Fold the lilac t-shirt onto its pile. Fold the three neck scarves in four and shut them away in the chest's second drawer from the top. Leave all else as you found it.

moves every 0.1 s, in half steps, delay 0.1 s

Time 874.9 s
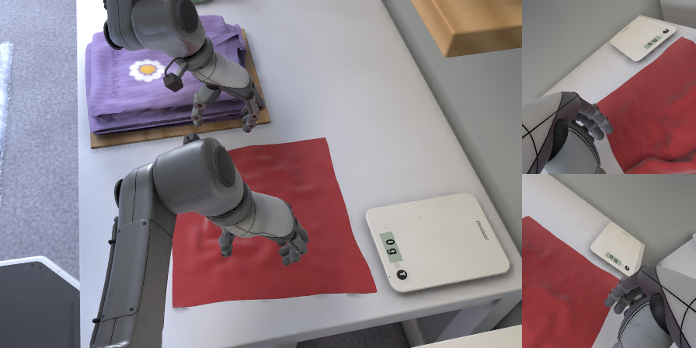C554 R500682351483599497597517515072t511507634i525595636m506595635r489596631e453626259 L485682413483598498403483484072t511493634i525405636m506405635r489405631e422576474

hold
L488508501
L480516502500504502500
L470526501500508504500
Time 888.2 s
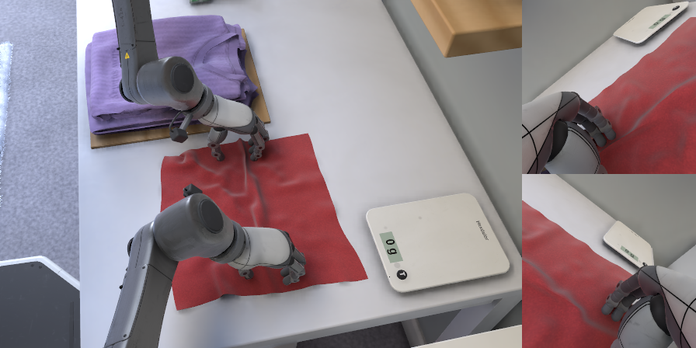C554 R505711355502600500598498517044t514521634i525581636m506582636r489582632e446647264 L491711418501600500402502483049t513482634i525417636m506417635r489416631e423609477

L494510501t500500499
Rt500501500i500497500m500498500r500498500 Lt501497500i500503500m500502500r500501500
Rt501505500i500494500m500494500r500494500 Lt501493500i500506500m500506500r500505500
Rt501508500i500494500m500491500 Lt502490501i500509500m500509500r500508500
Rt501505500i500494500m500494500r500494500 Lt502488500i500506500r500510500
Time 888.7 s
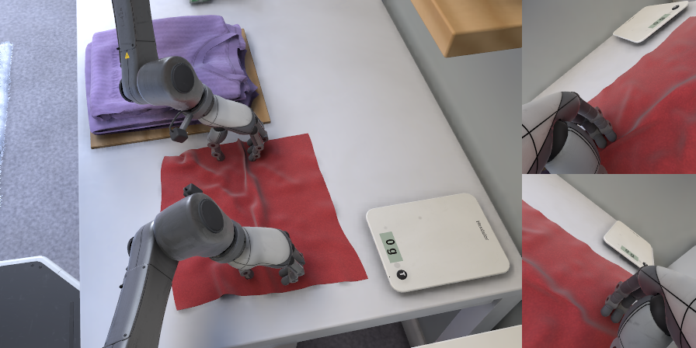C554 R505711355502600500598498517039t514521634i525577636m506578636r489578632e446647264 L491711418501600500402501483043t514480634i525421636m506421636r489419631e423609477

Rt501505500i500495500m500495500r500494500 Lt501495500i500506500m500505500r500504500
Rt501505500 Lt501494500i500504500m500504500r500504500
Rt501506500 Lt501492498i500505499m500502499r500506500
Rt501507500 Lt502476493i499512496m500507498r500508500
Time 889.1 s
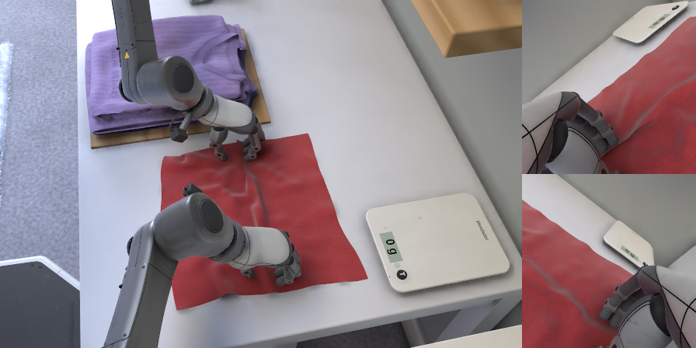C554 R505711355502600500598498518031t514524635i525571636m506571636r489571632e446647264 L491711418501600500402501483029t515473635i525429636m506428635r489427631e423609477

Rt501516496i499491497m500495498r500497500 Lt504467488i498518494m500510497r500506500
Rt503527492i498484495m500491497r500493500 Lt501480493i499511496m500507498
Rt502523492r500493500 Lt499495499i499504499r500503500
Rt500507498i500496500m500497500r500495500 Lt498501501i500503500m500499501r500503500
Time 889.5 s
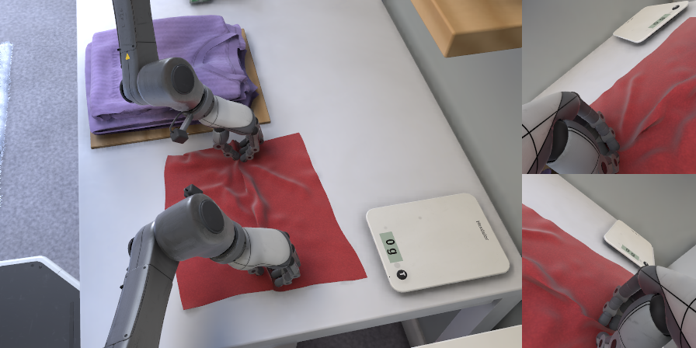C554 R505712355502600500598498517001t518544630i524559632m506564633r489566632e446647264 L491711418502600500402502483000t519452629i524438633m506437633r489434631e423609477

Rt498498501i500500501r500496500 Lt498504503i500501501r500503500
Rt498495502i501501501 Lt498506502i500500501r500503500
Rt498495502m500500501r500497500 Lt498505502m500500501r500503500
Rt498495502i501502501 Lt499504502i500499501r500503500
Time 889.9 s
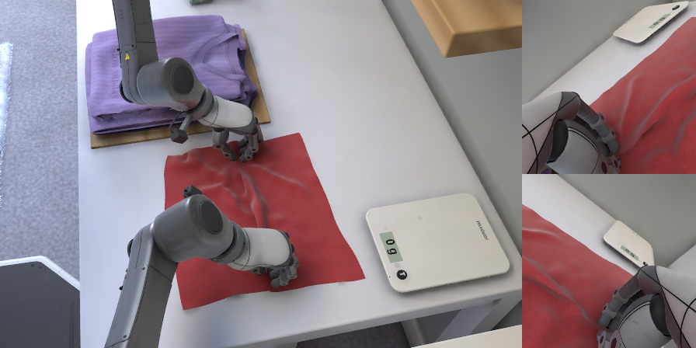C554 R505712355502600501598498517003t517542631i524559633m506563634r489561632e446648264 L491711418502600500402502483004t517457632i524439634m506436634r489438631e423609478

Rt499495502r500498500 Lt499504501
Rt499495502i500502501 Lt499503501
Lm500500501r500501500
Rt499495502i500501501m500500501r500499500
Lt499503501i501499501
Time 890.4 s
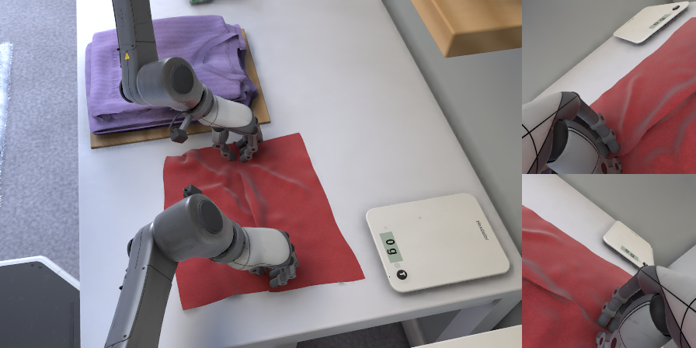C554 R505711355502600501598497517006t517540632i524561634m506563634r489559632e446648264 L491711418502600500402502483007t517460633i524438635m506436635r489440631e423609478

Rr500499500
Rm500499500r500498500
Lr500501500
Li500498500r500500501
Ri500499500 L498510500t498509501i500491501m500493501r500491501
L500510502t497518501i500481501m500483501r500479501
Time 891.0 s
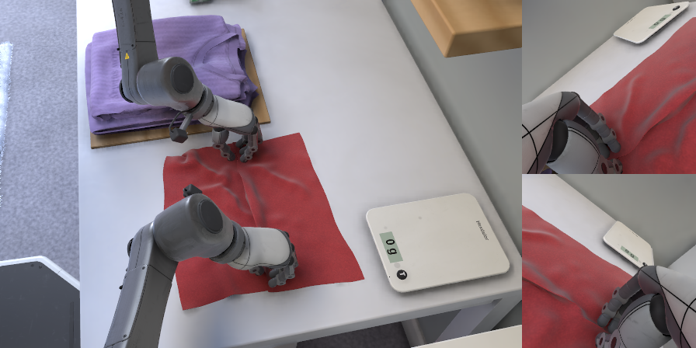C554 R505711355502600501598497517006t517539633i525562635m506562635r489557632e446648264 L491711418502600500402502483009t517462634i525437635m506436635r489441632e423609478

L502510502t496522500i500478500m500484500r500476500
L502510502t497521500i500480500m500482500r500484499
L502510502t497517499i500487499m500488499r500491499
L500510502t498514500i500492499
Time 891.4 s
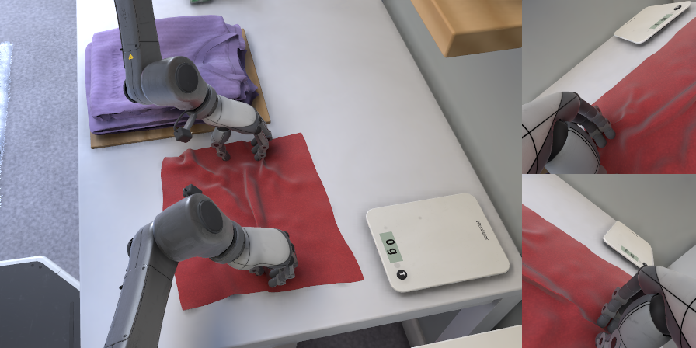C554 R505711355502600501598498517006t517539633i524561635m506562635r489557632e446648264 L493711418502600500402502483049t514480633i525414635m506416635r489416632e423609477

L500510502t498513500
L500508502m500498501r500499500
L500508502t500501501i500501501r500501500
L502510502t501488500i500507500m500502500r500503500
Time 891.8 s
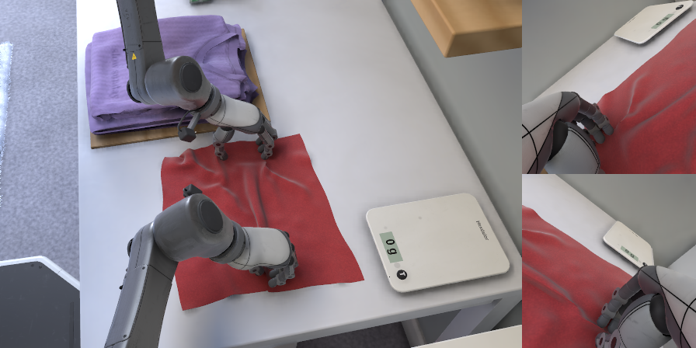C554 R505711355502600501598498517006t517539633i524561635m506562635r489557632e446647264 L494711418501600500402502483063t512489633i525408635m506412635r489413631e423609477

L502510502t502475498i499514500m500504500
L502510502t503465493i499518498m500507499e519518470
Lt502474494m500507499r500503500e519520470
Rt499497501 Lt498512502i501498501m500502501r500502500
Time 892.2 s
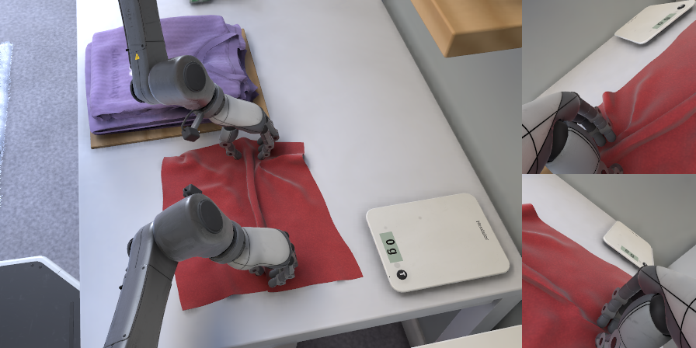C554 R505711355502600501598498517006t517538633i524561635m506562635r489557632e446647264 L496711419502600500402502483020t518458629i524426634m506420634r489417631e424609476

Lt495525505i501488502m500495502r500498500
Lt496524504i501484502m500491502r500495500
Rr500499500 Lt498513501i501487500m500491501
L494510501t498510501i500496500m500493501
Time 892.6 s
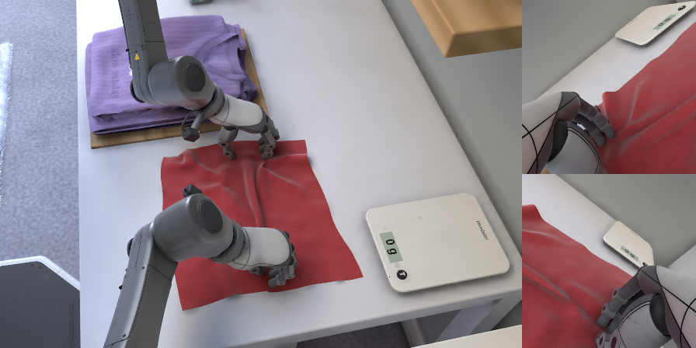C554 R505711355502600501598498517006t517539633i524561635m506562635r489557632e446647264 L496711419502600500402502483050t514479633i525412636m506415635r489414631e424609476

Lt498509501i500502500
Lt499504501i499500500r500501500
Lt501497500i500502500m500504500r500504500
L494512501t501496500i500506500m500508500r500507500
L496512500502500498500i500509500m500511500r500510500
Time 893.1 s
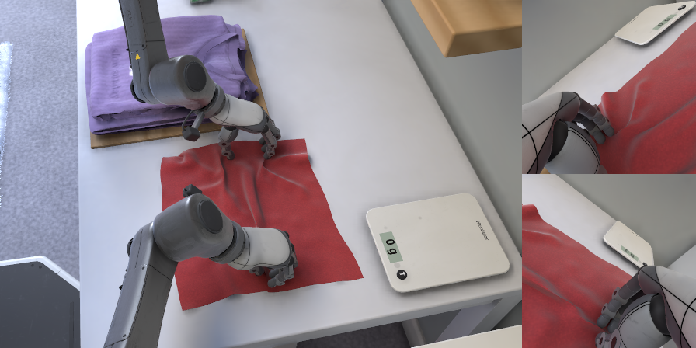C554 R505711355502600501598498517006t517539633i524561635m506562635r489556632e446647264 L496711419502600500402502483054t513482634i525410636m506412636r489414632e424608476

L498512502i500511500m500507500r500505500
L498512502i500506500m500505500r500504500
L500512502t500499500i500506500m500503500
L500512502t501489499i500505499m500503499r500505500
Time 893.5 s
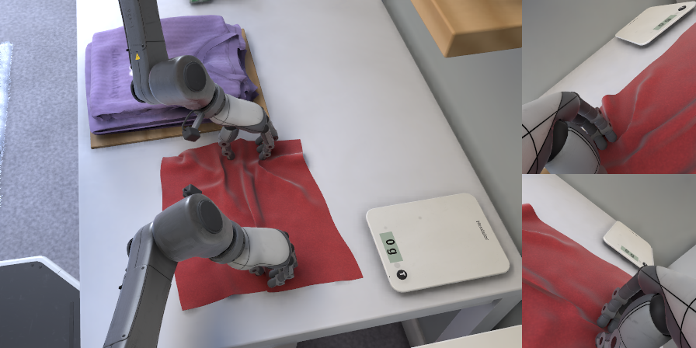C554 R505711355502600501598498517005t517539633i524561635m506562635r489556632e446647264 L496711419502600501402502483044t513483634i525422636m506423635r489423632e424609476

L500512502t503471494i499514497m500507498r500505500
Lt505456486i498520493m500511496
Lt504461485i498519493m500512496r500504500
Lt500486495i499510497m500508499r500506500
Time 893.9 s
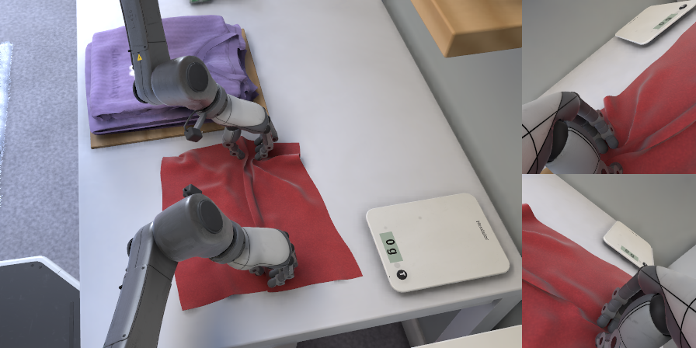C554 R505711355502600501598498517006t517539633i524561635m506562635r489556632e446647264 L497712419502600501402502483008t518457629i524436632m506431633r489428632e424609476

Lt498500502i500504500m500503501r500507500
Lt497506504i500502501m500500502r500506500
Lt497507504i500501501m500500502r500506500
Lt497508504i500500502r500505500
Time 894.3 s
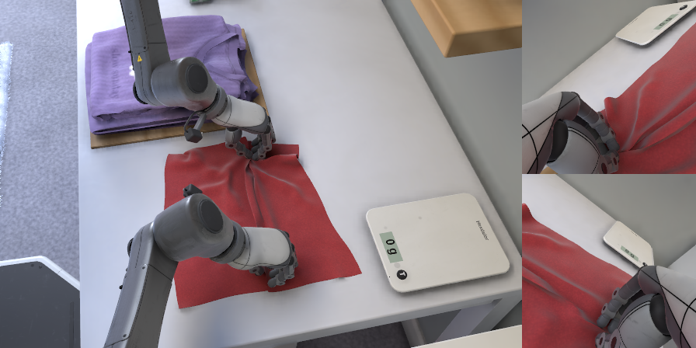C554 R505711355502600501598498517006t517539633i524561635m506562635r489556632e446647264 L497712419503600501402503483000t519453629i524439632m506438633r489436632e424609476

Lt498506502m500501501r500504500
Lt499504501i501500501m500501501r500503500
hold
Lt499504501i501499501m500500501r500502500
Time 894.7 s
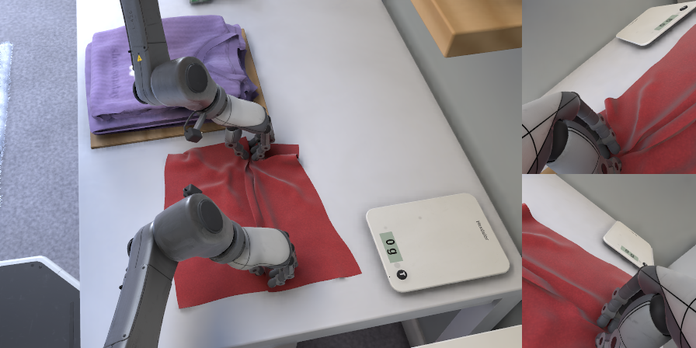C554 R505711355502600501598498517006t517539633i524561635m506562635r489556632e446647264 L497711419503600501402503482004t517460632i524440634m506440634r489442632e424609476

Li500498501
Rt500506498i499495499m500497499 Lt500495499i499503499m500502500
Rt502519493i498488496m500493498 Lt502480493i498510496m500506498
Rt504532484i497481491m500489495 Lt504468485i497518492m499510496
Rt504533482i497481490m499489495r500499500 Lt503470484i498518492m499509496r500501500
Rt504533482 Lt503473485i499518491m500509496r500502500
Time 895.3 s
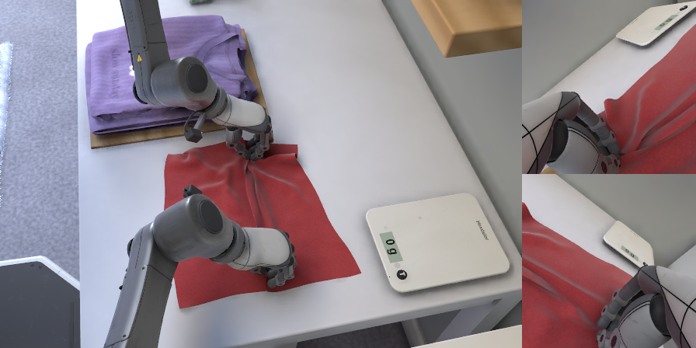C554 R505712355502600501598498517000t517543632i524557634m507558634r489556632e446647264 L497711419503600501402503483000t518453630i522444633m506444633r489443632e424609476

Rt504533482i497480490 Lt502476487
Rt504533482m500490495r500499500 Lt502476487i501521490m500506498r500502500
Rt504533482i496479490 Lt502476487r500502500
Rt504533482r500499500 Lt502476487i497522490m499505498r500502500
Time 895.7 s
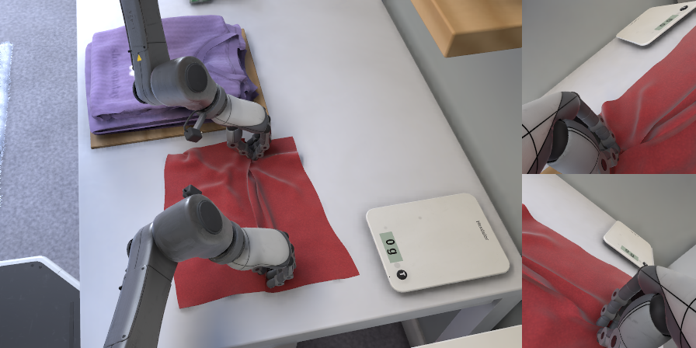C554 R505712355502600501598497517000t518544632i524557634m506558634r489555632e446647264 L497711419503600501402503482000t519448629i524441635m506449631r489445632e424609476

Rt504533482m500489495 Lt502476487i494522490m500505498r500502500
Rt504534482r500499500 Lt502476486
Rt504534482i496478490 Lt502475486i495524489r500502500
Rt504534482m498489495r500498500 Lt502475486m499504499
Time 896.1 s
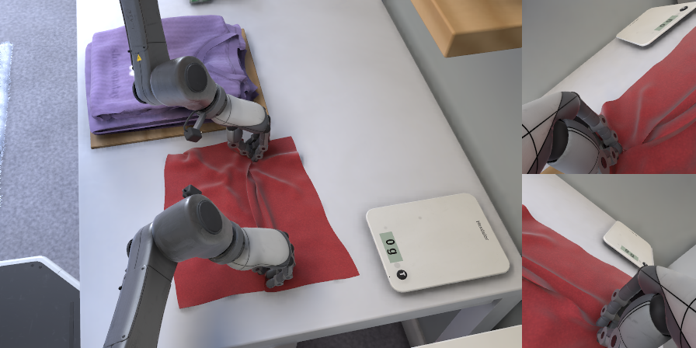C554 R505711355503600501598497517000t518544632i524557635m507557634r489554632e446647264 L497711419503600501402503482000t519447629i526442635m506453631r489448632e424609476

Rt504534482i496477489 Lt502475486
Rt504535481m498489494 Lt503474485i494525488
Rt505536481m499489494 Lt503474485m500502499
Rt505536481 Lt503474485
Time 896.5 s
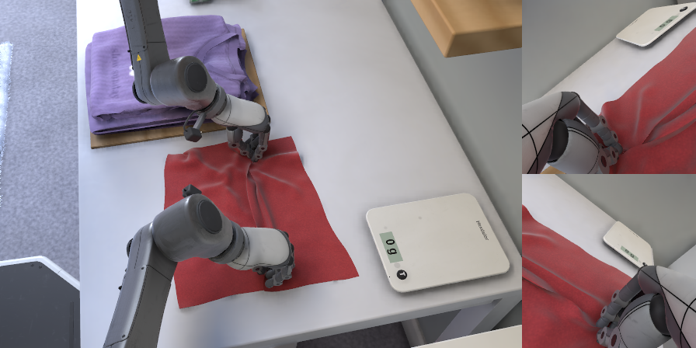C554 R505711355503600501598497517000t518544632i524557635m505556634r489552632e446647264 L497711419503600500402503483000t519447630i526442636m505455630r489449632e424609476

Rt505536481 Lt503473484
Rt505536480i496476488 Lt503473484
Rt504536480 Lt503473484m501502499
R496506498t504536480 L494510503t503473484
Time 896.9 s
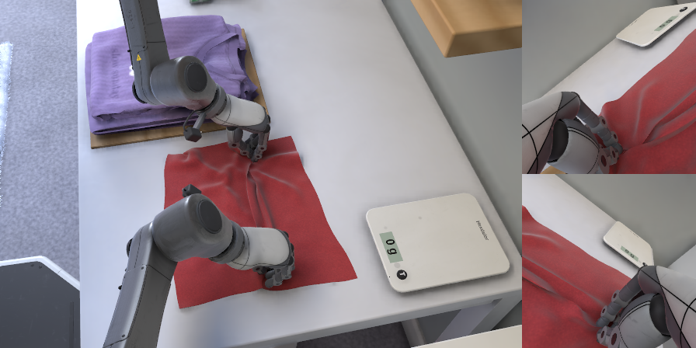C554 R505711355503600501598497517000t518544633i524557635m504556634r489552632e446647264 L497711419503600500402503483000t519447630i526442636m505456630r489449632e424609476

R496502498t505536480 L494504503t503473484i494526488
R498494500t505536480 L494498501t503472483i493527487m499502499
R496484500t505536480 L494488499500500502500t503472483
R494478501t505536481m502489495 L494478499t503472484m500503499e523492472
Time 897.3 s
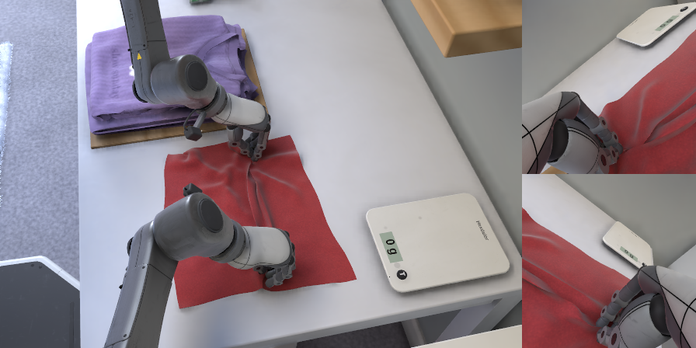C554 R505710355502600501598498517000t518544633i524558636m504556634r489552632e446647264 L497710419503600501402503483000t519446630i527442636m505457630r489449632e424609476

R496478500t505536481 L492476499t503473484i492527487
R496478500t505536480i495475488m500488494 L492478501t503473484m500501500
R496476500t505536480i495474488e519484532 L494480501t503473483r500498500
R496478502t505536480e522482534 L494482499t503473483
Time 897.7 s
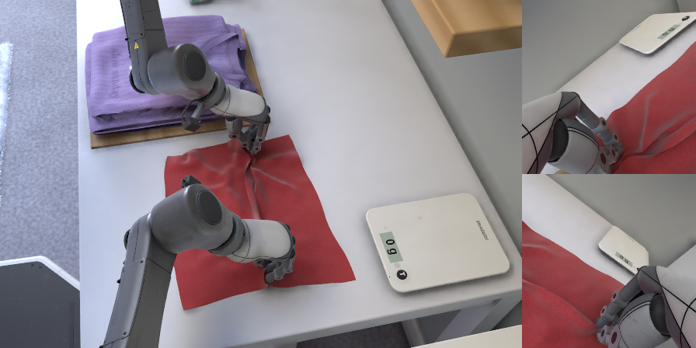C554 R505705355502600501598498517000t518545633i525557636m506555635r489552632e447645263 L497704419503600500402503482000t519446630i527441637m505458630r489450631e424603477

R496486500t505536480 L494488499t503473483
R496498498t505536480m501488494 L494498501t503473483
Rt505536480 Lt505476485i493526488m500498500r500497500
Rt505536480 Lt504481488i494521490m500496501r500495500
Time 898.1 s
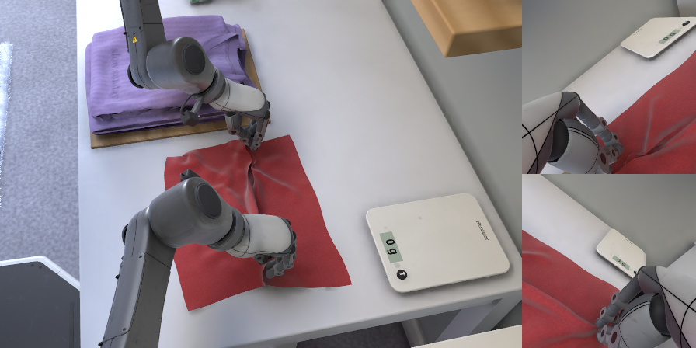C554 R505702355502600501598498517000t518545633i526557636m504554635r489552632e448642263 L497701419503600500402503483000t519446630i527441637m505458630r489449631e424600477

R496498498500500500500t505537479i494475487 L496498500500500500500t503488492i496517492m501494502
Rt505537479 Lt502492494i497514494m500494502
Rt505537479 L496502500500500502500t499506499i498501499m501484505r500488502
Rt505537479 L496506500500500504500t494532504i500478503m501466507r500472502
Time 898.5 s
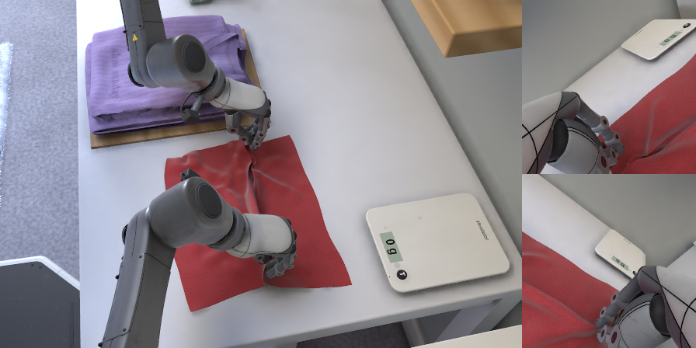C554 R505701355502600501598497517000t518545633i525557636m504554635r489552632e448642262 L497700418503600500402503483000t519448629i528443636m506453630r489444631e423600478

Rt505537479 L500504502501500506500t493544504i501466503m501456505r500469501
Rt505537479 L502502502501500508500t493539502i500467500m500470500r500473498
Rt505537479 L502502502499500510500t497520499i498480497m500483498
Rt505537479 L500502502499500510500i497492498m500494499
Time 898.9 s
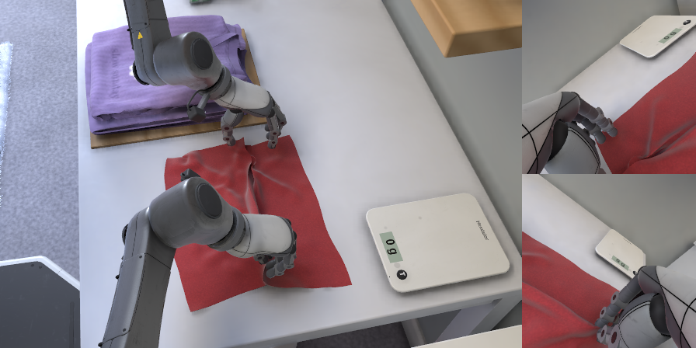C554 R505701355502600501598498517000t518545633i525557636m504554635r489552632e448642262 L498700419498600499402498483066t512491633i528409638m506409636r489408632e424598476

Rt505537479 L500504504501500510500t500501500
Rt505537479 L502504502501500510500i499500500
Rt505537479 L502504502501500510500
Rt505537479 L500506502501500508500i500501499
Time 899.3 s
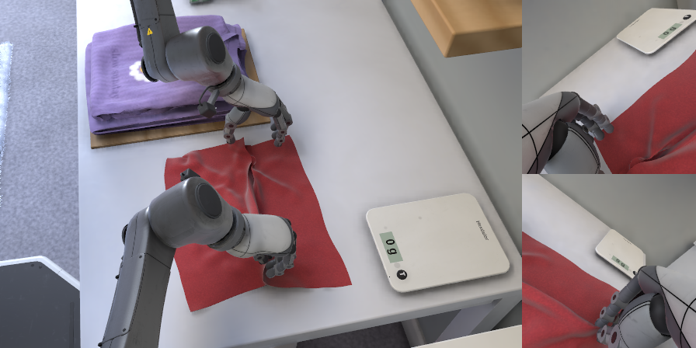C554 R505701355502600501598498517000t518545633i525557636m504554635r489552632e448642262 L500700419490600498402490483073t511494633i525404636m506405635r489405631e426595474

Rt505537479 L502506504499500508500t500499501
Rt505537479 L502508504499500510500
Rt505537479 L500508504501500510500
Rt505537479 L500510504501500510500
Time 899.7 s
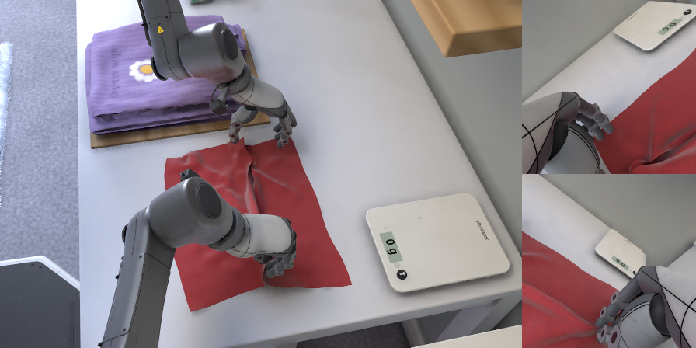C554 R505701355502600501598498517000t518545633i525557636m504554635r489552632e448642262 L501701419485599497403485483072t511493634i525405636m506405635r489405631e427593472

Rt505537479 L500510502501500510500
Rt505537479 L502508504501500510500
Rt505537479 L502506504501500510500
Rt505537479 L500506504501500508500
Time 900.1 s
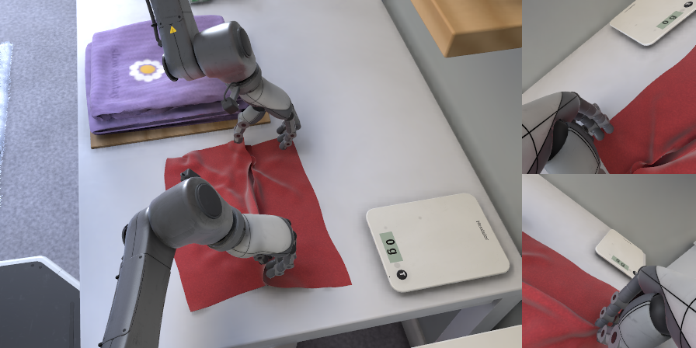C554 R505701355502600501598498517000t518545633i525557636m504554635r489552632e448642262 L503702420478597496404478483072t511493634i525405636m506405635r489405631e429592469

Rt505537479 L498506502501500506500
Rt505537479 L498506502500500504500
Rt505537479
Rt505537479
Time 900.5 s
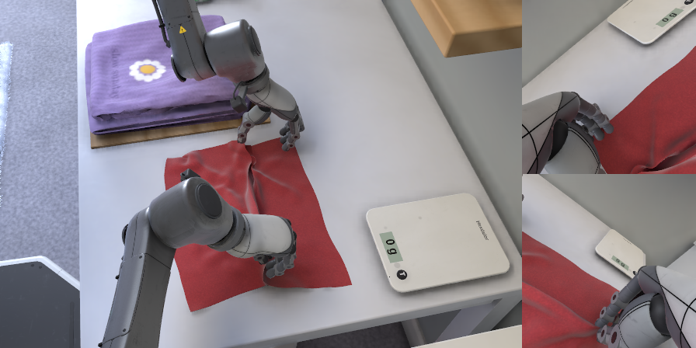C554 R505701355502600501598498517000t518545633i525557636m504554635r489552632e448642262 L505702419475597495405474484072t511493634i525405636m506405635r489405631e431591466

Rt505537479
Rt505537479 L490504503
Rt505537479
Rt505537479
Rt505537479 L492504503
Rt505537479 L492502503
Rt505537479 L490502501502500502500
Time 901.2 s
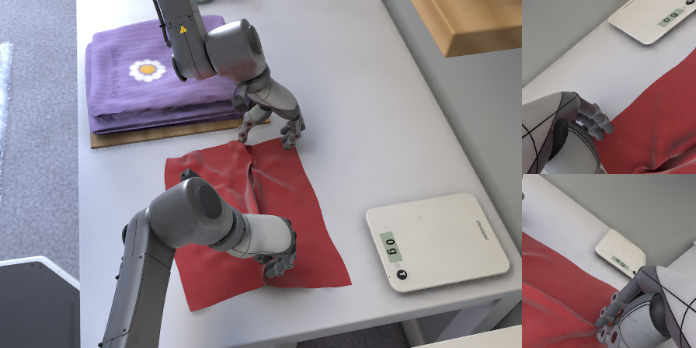C554 R505701355502600501598498517000t518545633i525557636m504554635r489552632e448642262 L505702420475597495405474484072t511493634i525405636m506405635r489405631e431591466

Rt505537479 L490504501
Rt505537479
Rt505537479
Rt505537479 L490508501
Rt505537479 L490512501
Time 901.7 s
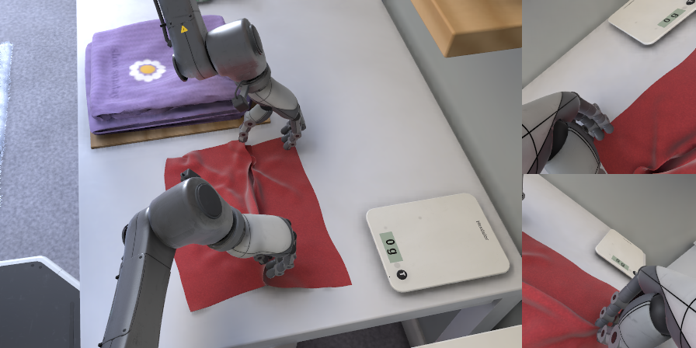C554 R505701355502600501598498517000t518545633i525557636m504554635r489552632e448642262 L505702420475597495405474483072t511493634i525405636m506405635r489405631e431590466

Rt505537479 L490516501
Rt505537479 L490522501e528546455
Rt505537479 L490524501
Rt505537479 L490524501
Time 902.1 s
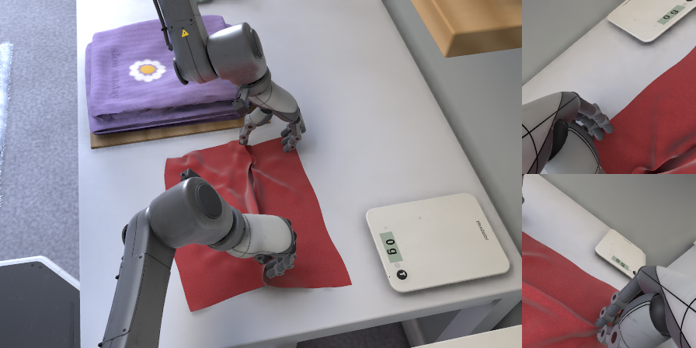C554 R505701355502600501598497517000t518545633i525557636m504554635r489552632e448642262 L505704420475597495405474484072t511493634i525405636m506405635r489405631e431592465

Rt505537479 L490522503
Rt505537479 L490518503
Rt505537479 L490512501
Rt505537479
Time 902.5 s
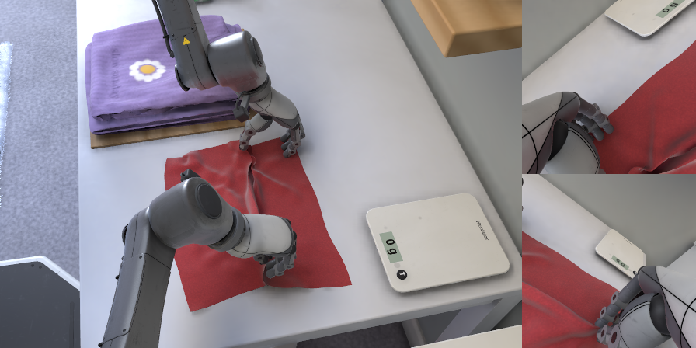C554 R505701355502600501598498517000t518545633i525557636m504554635r489552632e448642262 L505708420475597495405474483072t511493634i525405635m506405635r489405631e432595465

Rt505537479 Li499500500
Rt505537479
Rt505537479
Rt505537479 L490506503
Rt505537479 L494506503
Rt505537479 L500506502
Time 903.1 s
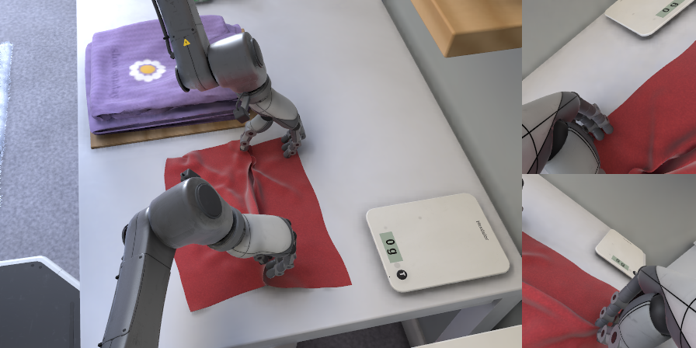C554 R505701355502600501598498517000t518545633i525557636m504554635r489552632e448642262 L506708420475597495405475483072t511493634i524405635m506405635r489405631e432595465

Rt505537479 L506506499500500504500
Rt505537479 L506506499i501499500
Rt505537479 L506506497
Rt505537479 L504506496500498502500
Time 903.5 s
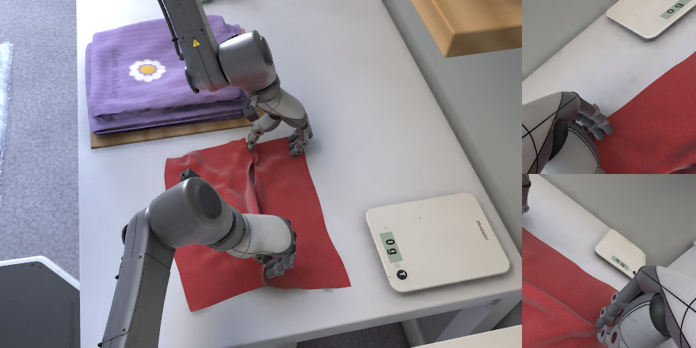C554 R505701355502600501598497517000t518545633i525557636m504554635r489552632e448642262 L510708420474596495405474484071t511493634i525407635m506405635r489405631e433596462

Rt505537479 L499506492i500498500
Rt505537479 L497508492498498502500
Rt505537479 L497508488i500498500
Rt505537479 L495508486498498504500
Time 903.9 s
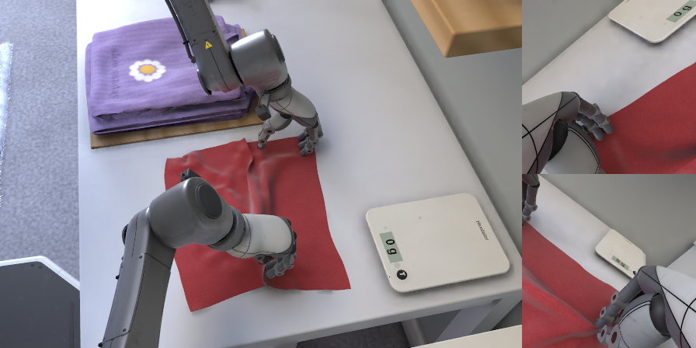C554 R505701355502600501598498517000t518545633i525557636m504554635r489552632e448642262 L515708421474597495405474484072t511493634i525406636m506405635r489405631e435597460

Rt505537479 L490510483
Rt505537479 L486512479496496504500
Rt505537479 L479512476
Rt505537479 L471512475
